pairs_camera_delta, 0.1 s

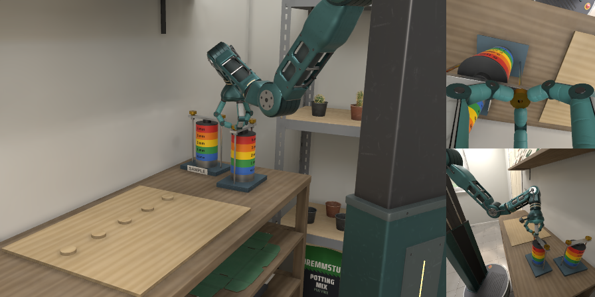R 39 -61 1481, -2 97 25, -72 16 -68, 22, tips 0 -20 135, 17 10 135, -17 10 135. Base. Camera 509, 2 -97 -25

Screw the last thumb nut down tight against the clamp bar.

position x=+0 y=+2 z=+1 rotation rx=-0.1 ry=+0.9 rz=+0.1 grip=-15 thumb thumb_x=+0 thumb_y=+1 thumb_z=+0 index index_x=-2 index_y=-1 index_z=+0 middle middle_x=+2 middle_y=-1 middle_z=-1 | base forward=+0 left=+0 turn_left=+0.0
